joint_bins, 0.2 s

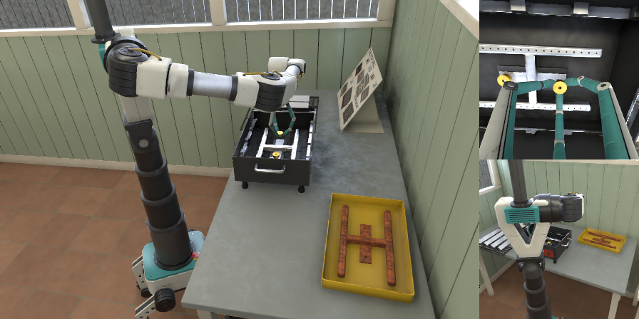R joints 75 16 -90 72 -103 81 -156, 548 35 109, 0 0 -100, 83 55 0, 20, tips 0 -16 197, 15 9 198, -14 9 198. Torso joints 456. Base. Camera 72 -1204 908, 19 80 -57, 95 -28 -9

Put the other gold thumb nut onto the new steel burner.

128 128 128 128 128 128 126 28 128 128 128 128 128 128 128 128 128 128 128 128 128
